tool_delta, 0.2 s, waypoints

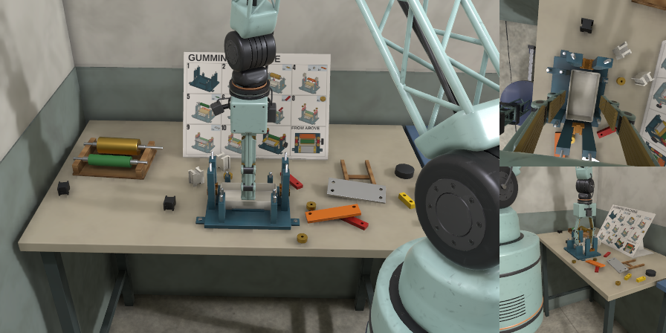R 3 730 1057, 0 100 1, 2 -1 100, 90. Base. Camera 1627, 0 55 84, 100 -1 0

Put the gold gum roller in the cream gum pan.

R508505450501500500497 B500500500
